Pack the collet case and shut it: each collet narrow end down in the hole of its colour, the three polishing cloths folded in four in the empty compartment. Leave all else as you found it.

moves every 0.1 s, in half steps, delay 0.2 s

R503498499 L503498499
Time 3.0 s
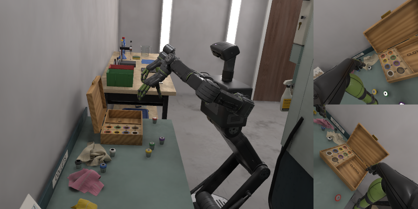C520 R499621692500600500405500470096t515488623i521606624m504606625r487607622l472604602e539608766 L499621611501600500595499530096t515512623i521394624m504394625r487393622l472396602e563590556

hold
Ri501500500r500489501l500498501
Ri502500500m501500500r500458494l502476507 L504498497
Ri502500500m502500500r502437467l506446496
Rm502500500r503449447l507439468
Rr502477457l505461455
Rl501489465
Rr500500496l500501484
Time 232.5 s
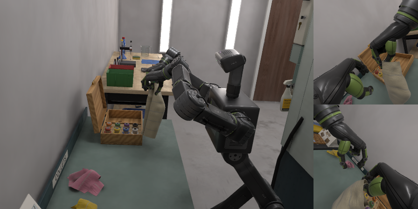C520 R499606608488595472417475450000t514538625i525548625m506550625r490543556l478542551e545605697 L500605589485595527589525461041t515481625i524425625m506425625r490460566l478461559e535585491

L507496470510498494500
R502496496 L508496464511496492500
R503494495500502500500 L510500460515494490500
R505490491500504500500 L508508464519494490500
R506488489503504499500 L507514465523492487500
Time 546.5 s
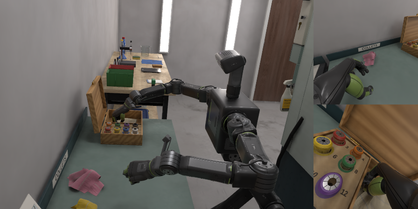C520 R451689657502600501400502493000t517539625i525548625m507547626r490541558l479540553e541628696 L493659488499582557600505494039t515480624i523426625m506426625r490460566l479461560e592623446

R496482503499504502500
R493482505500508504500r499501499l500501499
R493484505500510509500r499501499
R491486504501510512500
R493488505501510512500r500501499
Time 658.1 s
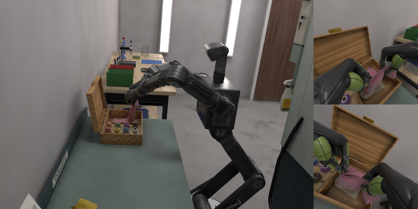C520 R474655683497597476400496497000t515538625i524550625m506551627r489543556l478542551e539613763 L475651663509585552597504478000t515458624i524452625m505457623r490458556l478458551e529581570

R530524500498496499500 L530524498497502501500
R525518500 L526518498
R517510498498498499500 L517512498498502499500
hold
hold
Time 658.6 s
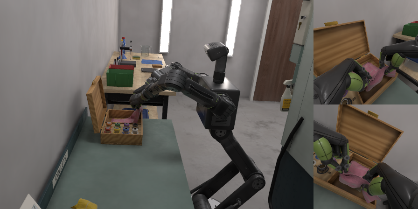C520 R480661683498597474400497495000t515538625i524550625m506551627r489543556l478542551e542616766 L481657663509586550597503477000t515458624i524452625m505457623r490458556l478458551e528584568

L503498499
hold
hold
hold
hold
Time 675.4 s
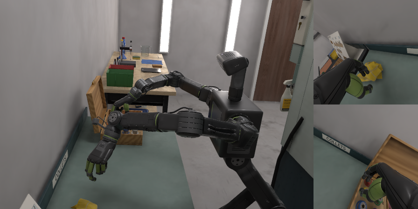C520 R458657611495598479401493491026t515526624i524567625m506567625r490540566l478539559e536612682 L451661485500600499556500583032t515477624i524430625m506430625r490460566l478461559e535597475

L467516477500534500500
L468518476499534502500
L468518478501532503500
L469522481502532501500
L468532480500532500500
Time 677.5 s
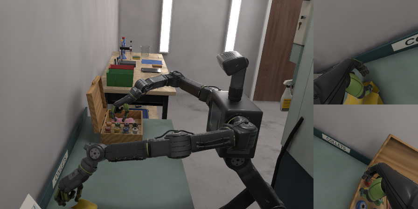C520 R458657611495598479401493491026t515526624i524567625m506567625r490540566l478539559e536612682 L429683474500600500590500544032t515477624i524430625m506430625r490460566l478461559e527619480

L503524499
L503516499
L503508499
L504504500
hold
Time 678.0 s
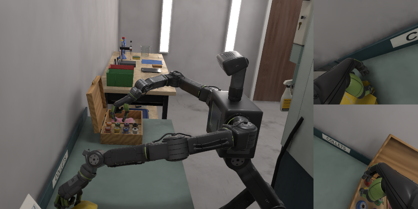C520 R458657610495598479401493491026t515526624i524567625m506567625r490540566l478539559e536612682 L429690474500600500589500546032t515477624i524430625m506430625r490460566l478461559e526624483

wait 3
L504496500
hold
L504496500
hold
hold
L504498502500510500500
L503498504500522500500
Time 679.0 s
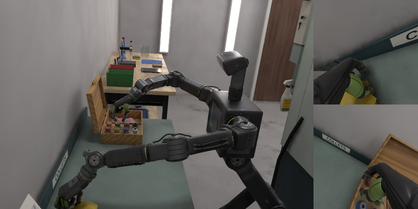C520 R458657611495598479401493491026t515526624i524567625m506567625r490540566l478539559e536612682 L429691474500600500589500546032t515477624i524430625m506430625r490460566l478461559e526624482

L503500504500526500500
L501500503500524500500
L502498501500514500500
hold
hold
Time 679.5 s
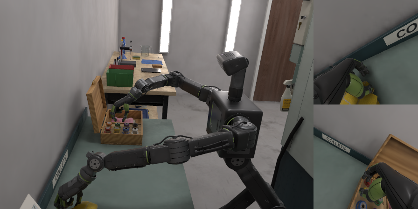C520 R458657610495598479401493491026t515526624i524567625m506567625r490540566l478539559e536612682 L428691475500600500596500528032t515477624i524430625m506430625r490460566l478461559e527626481

L508498502t500495500i500505500m500505500
L510498503
L510496503i500505500m500505500
L510496503t500497500i500506500m500505500
L510496503t500497500i500505500m500505500
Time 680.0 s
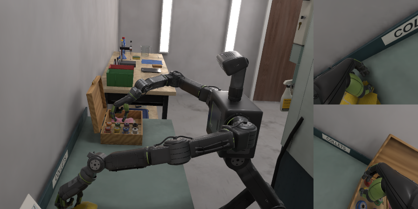C520 R458657610495598479401493491026t515526624i524567625m506567625r490540566l478539559e536612682 L429691475500600500596500528024t515473624i524434626m506434625r490460566l478461559e528625479

L511496501t500497500i500506500m500505500
L510498503t500497500i500506500m500505500
L510498503t500497500i500506500m500505500
L508498502t500496500i500506500m500505500
L508498502t500496500i500506500m500505500
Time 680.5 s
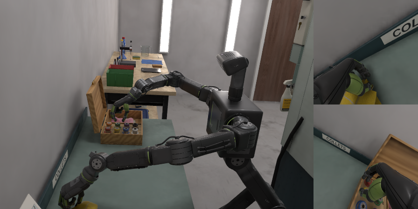C520 R458657610495598479401493491026t515526624i524567625m506567625r490540566l478539559e536612682 L431691476500600500596500528012t515469624i524443626m506441625r490460566l478461559e529623476

Lt499496500i500506499m500505500
Lt499496500i499507498m500505500
Lt500496500m500506500
Lt500496500m500506499
Lt500495500i500501500
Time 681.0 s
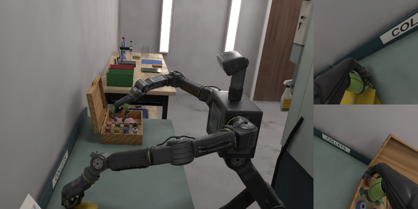C520 R458657610495598479401493491026t515526624i524567625m506567625r490540566l478539559e536612682 L432691476500600500596500528000t515463624i524452625m507449626r490460566l478461559e530623475

Lt500494500m500503499
L504496502t500493500
L504492502t500492499m499503499
L504486505m499504498
L505482507t501484494i498507497m498510495r500500498l500500499
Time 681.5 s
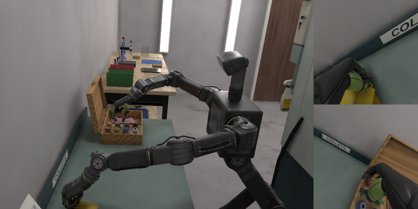C520 R458657610495598479401493491026t515526624i524567625m506567625r490540566l478539559e536612682 L432691476500600500596500528000t515461626i524452625m507450627r490460566l478461559e530623475

L507478508t503472487i495512494m498515491r500500497l501500497
L508474511t504465481i494516492m497519488
L508470511501500503500m498517489r500500497l501499497
L509468512501502503500t505468483r500500497l501500498
L509466512501502503500r500500497l500500498
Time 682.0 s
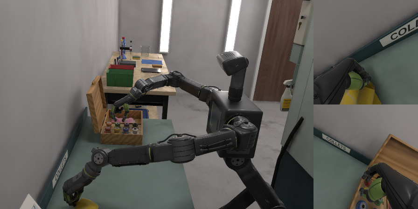C520 R458657610495598479401493491026t515526624i524567625m506567625r490540566l478539559e536612682 L433686479500600500596500528000t514456624i522451625m506453625r490460563l479461557e531618473

L509466516503502504500r500500497l500500498
L510466515r500500497l500500498e507476495
L509468512502500501500l500499498
L508468514502502501500r499499498l500499498
L508472511501502503500
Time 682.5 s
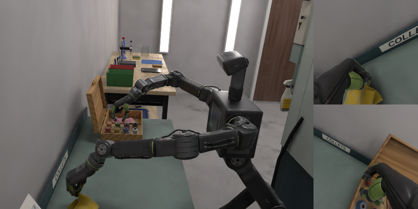C520 R458657610495598479401493491026t515526624i524567625m506567625r490540566l478539559e536612682 L434677482497600501596503527000t515456624i523452625m506453625r491460559l479460553e533612471

L507478508501500503500r500499499l500499499
L506486506502500501500r500499499l500499499
hold
Lr500499499
Lr500499499
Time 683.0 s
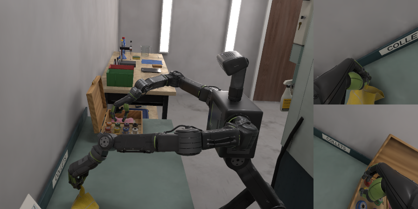C520 R458657611495598479401493491026t515526624i524567625m506567625r490540566l478539559e536612682 L436672484496600502596504526000t515456624i523452625m506453625r490459557l478459552e535610469

hold
Lr499498499
hold
L500500500
hold
L502498501
hold
L504496500
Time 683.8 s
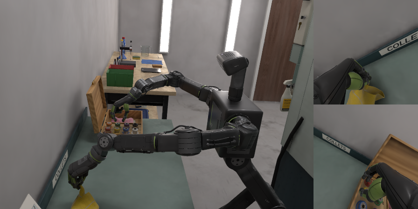C520 R458657610495598479401493491026t515526624i524567625m506567625r490540566l478539559e536612682 L435672484496600502596503526000t515456624i523452625m506453625r490457556l478458551e534610470

hold
L504494500
L505486503
L506474506
L509464509499500502500
L509458512
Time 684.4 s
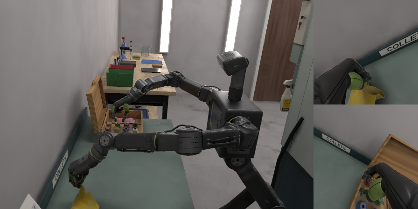C520 R458657610495598479401493491026t515526624i524567625m506567625r490540566l478539559e536612682 L436670485496600502596503526000t515456624i523452625m506453625r490457556l478458551e535608469

L511448513
L515442515
L516436518
L515434519501500503500
L515434522
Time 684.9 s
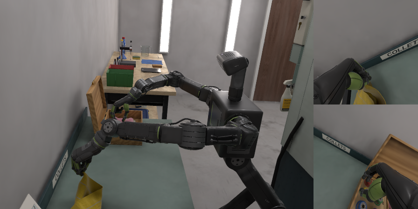C520 R458657610495598479401493491026t515526624i524567625m506567625r490540566l478539559e536612682 L438658488495600502596504526000t515456624i523452625m506453625r490457556l478458551e537603468

L517436523
L519438524
L520438527500502500500e508466511
L519438528
L521440529500502500500
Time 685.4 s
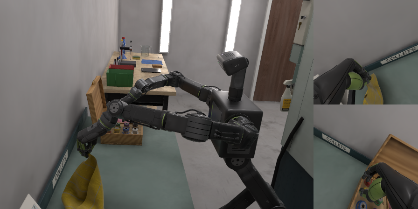C520 R458657610495598479401493491026t515526624i524567625m506567625r490540566l478539559e536612682 L443639495494600502596506526000t515456624i523452625m506453625r490457556l478458551e541593469

L521440532499502502500
L521440532499502502500
L521442532500502500500
L521442532500502500500
L522442535
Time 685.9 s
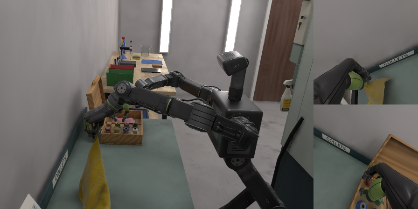C520 R458657611495598479401493491026t515526624i524567625m506567625r490540566l478539559e536612682 L448623503493600502597506524000t515456624i523452625m506453625r490457556l478458551e543585472

L524444536500502500500
L525448538500504500500
L525450541500504500500
L527452542500504500500
L526454544500506500500
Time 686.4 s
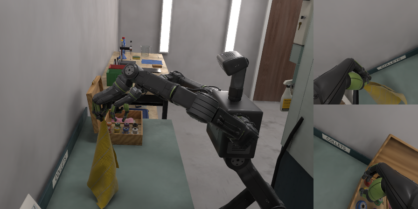C520 R458657611495598479401493491026t515526624i524567625m506567625r490540566l478539559e536612682 L454609514493600502597507522000t515456624i523452625m506453625r490457556l478458551e545579476

L527456547500506500500
L529458547500506500500
L529460547500506500500
L529460547500506500500e506474526
L525464541502504501500e506476526
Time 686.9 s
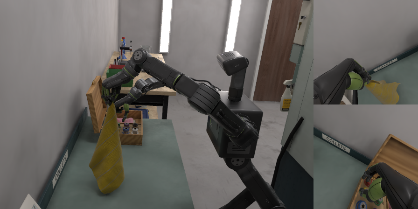C520 R458657611495598479401493491026t515526624i524567625m506567625r490540566l478539559e536612682 L461597526493600502598507517000t515456624i523452625m506453625r490457556l478458551e546573482

L524468536502504501500
L519476528
L514478524500502500500
L512484516500502500500
L510488510500502500500
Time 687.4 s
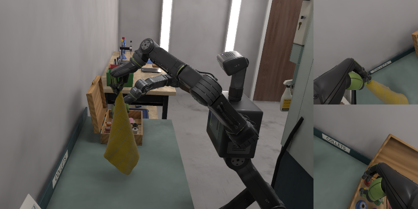C520 R458657611495598479401493491026t515526624i524567625m506567625r490540566l478539559e536612682 L466590536492600502599507514000t515456624i523452625m506453625r490457556l478458551e548568488

hold
hold
hold
hold
hold
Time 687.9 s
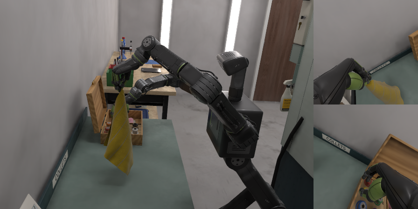C520 R458657611495598479401493491026t515526624i524567625m506567625r490540566l478539559e536612682 L467588538492600502599507513000t515456624i523452625m506453625r490457556l478458551e548567488

hold
L502498496
hold
hold
L504498497
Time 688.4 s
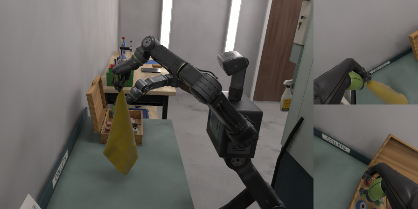C520 R458657611495598479401493491026t515526624i524567625m506567625r490540566l478539559e536612682 L467588537492600502599507513000t515456624i523452625m506453625r490457556l478458551e548567488

hold
hold
hold
hold
hold
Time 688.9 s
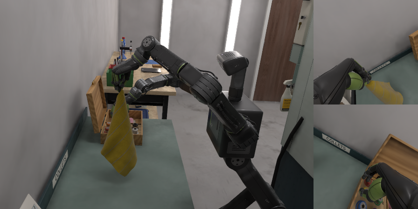C520 R458657611495598479401493491026t515526624i524567625m506567625r490540566l478539559e536612682 L467588537492600502599507513000t515456624i523452625m506453625r490457556l478458551e548567488

hold
hold
hold
hold
hold
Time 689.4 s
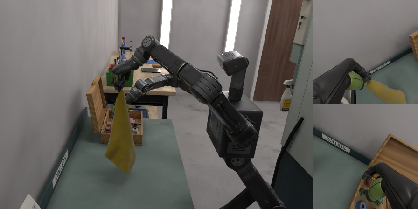C520 R458657611495598479401493491026t515526624i524567625m506567625r490540566l478539559e536612682 L467588537492600502599507513000t515456624i523452625m506453625r490457556l478458551e548567488

hold
hold
hold
hold
hold
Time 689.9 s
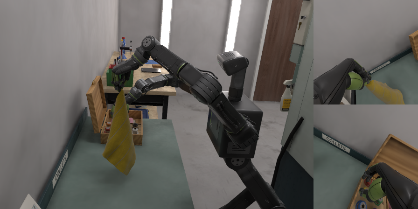C520 R458657611495598479401493491026t515526624i524567625m506567625r490540566l478539559e536612682 L467588537492600502599507513000t515456624i523452625m506453625r490457556l478458551e548567488

hold
hold
hold
hold
hold
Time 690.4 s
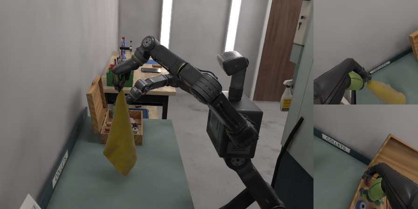C520 R458657611495598479401493491026t515526624i524567625m506567625r490540566l478539559e536612682 L467588537492600502599507513000t515456624i523452625m506453625r490457556l478458551e548567488

hold
hold
hold
hold
hold
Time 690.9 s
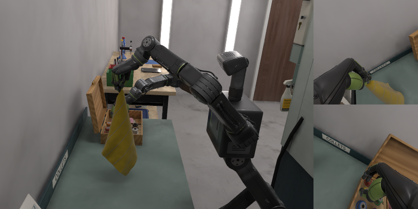C520 R458657611495598479401493491026t515526624i524567625m506567625r490540566l478539559e536612682 L467588537492600502599507513000t515456624i523452625m506453625r490457556l478458551e548567488

hold
hold
hold
hold
hold
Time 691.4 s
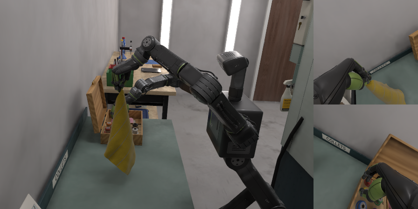C520 R458657611495598479401493491026t515526624i524567625m506567625r490540566l478539559e536612682 L467588537492600502599507513000t515456624i523452625m506453625r490457556l478458551e548567488

hold
hold
hold
hold
hold
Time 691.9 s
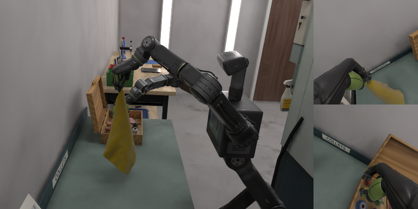C520 R458657611495598479401493491026t515526624i524567625m506567625r490540566l478539559e536612682 L467588537492600502599507513000t515456624i523452625m506453625r490457556l478458551e548567488

hold
hold
hold
hold
hold
